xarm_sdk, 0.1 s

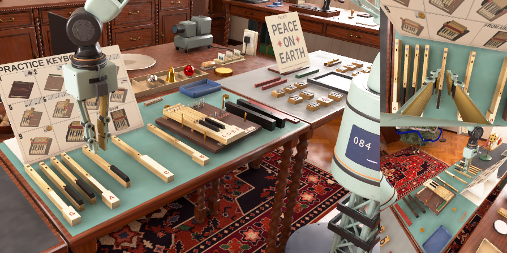R 786 -501 68, -2 0 -100, -100 0 2, 19. Base. Camera 1240 386 624, -60 -66 -45, -75 66 3
arm.set_servo_cartesian([786.3, -500.8, 68.4, 179.0, 0.2, -89.8])
arm.set_gripper_position(89)
base.move(0.0, 0.0, 0.0)

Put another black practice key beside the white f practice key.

arm.set_servo_cartesian([788.4, -501.7, 63.8, 180.1, -0.1, -89.7])
base.move(-0.1, 0.0, 0.0)
